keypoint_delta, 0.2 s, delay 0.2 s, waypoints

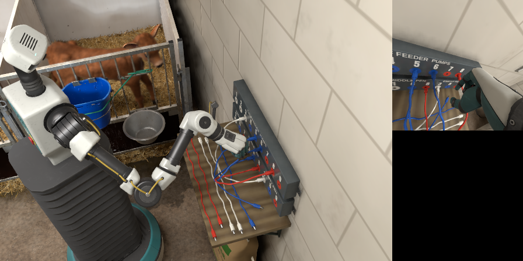R 103 1080 861, 17 98 7, 94 -14 -30, 11, tips 15 29 124, 15 65 125, 6 43 74, -10 40 66, -21 40 59. Base. Camera 1350, -4 74 67, 100 5 0

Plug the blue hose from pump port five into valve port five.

R508517490481501451493502466t500500500i500500500m500500500r500500500l500500500 B500500500
